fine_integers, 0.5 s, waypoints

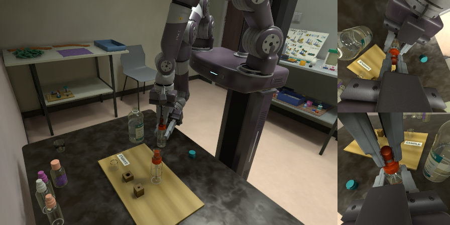R 388 98 55, 68 59 -43, 66 -75 0, 36. L 388 97 122, 1 -1 -100, -81 59 -1, 14. Base. Camera 673 730 537, -39 -79 -48, -91 42 4
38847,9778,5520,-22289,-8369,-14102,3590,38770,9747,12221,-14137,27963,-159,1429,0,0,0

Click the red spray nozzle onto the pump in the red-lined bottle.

38797,9755,5468,-22316,-8422,-14096,2848,38750,9760,11359,-14129,27960,-167,29,-7,16,1
